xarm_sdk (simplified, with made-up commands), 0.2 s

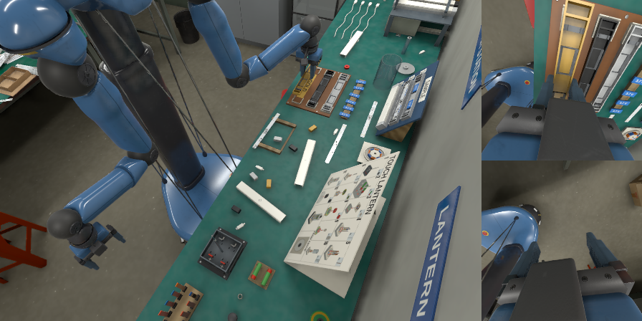R 166 -483 68, 1 -5 -100, 0 -100 5, 94. L 280 537 71, 2 3 -100, 99 14 2, 32. Base. Camera 727 -350 908, -41 37 -83, 78 61 -12
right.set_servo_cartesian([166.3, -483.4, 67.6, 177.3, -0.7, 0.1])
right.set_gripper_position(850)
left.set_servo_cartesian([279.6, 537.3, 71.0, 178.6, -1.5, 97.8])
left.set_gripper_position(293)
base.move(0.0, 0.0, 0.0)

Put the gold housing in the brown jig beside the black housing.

right.set_servo_cartesian([166.6, -482.8, 67.9, 177.2, -0.7, 0.1])
left.set_servo_cartesian([279.9, 537.7, 70.8, 178.7, -1.4, 97.8])
left.set_gripper_position(203)
base.move(0.2, 0.3, 0.0)
